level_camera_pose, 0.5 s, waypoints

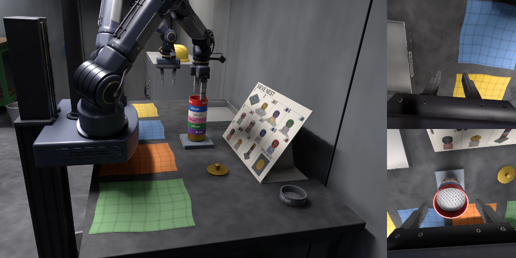R 41 321 1215, 0 100 0, 23 0 -97, 102. L -111 341 1470, 0 100 -1, -97 0 -23, 44. Base. Camera 552, 2 37 93, 100 -5 0
R510580554500600500523500403102 L472585617500600499403500477044 B500500500

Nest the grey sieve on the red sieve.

R518572532500600500523500403102
